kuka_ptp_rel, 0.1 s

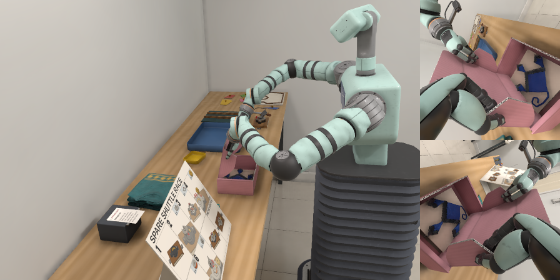R joints 78 58 -81 104 88 -36 -17, 525 -91 174, 42 0 -91, 9 99 4, 0, tips 13 23 104, 17 32 102, 4 34 104. L joints 56 50 -50 104 86 -61 -17, 522 93 174, 41 1 -91, -10 99 -3, 0, tips 13 -21 104, 17 -32 101, 4 -33 103. Torso joints 290. Base. Camera 230 1379 821, 25 -88 -40, -97 -25 -6

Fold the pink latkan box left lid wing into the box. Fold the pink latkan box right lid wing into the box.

R: PTP_REL {A1 -3.59, A2 0.21, A3 2.19, A4 2.81, A5 -10.58, A6 -0.54, A7 5.88}
L: PTP_REL {A1 -2.63, A2 -0.05, A3 0.46, A4 2.77, A5 -6.76, A6 1.60, A7 1.16}
L: SET_middle({middle_x 0.1, middle_y -1.1, middle_z 1.3})
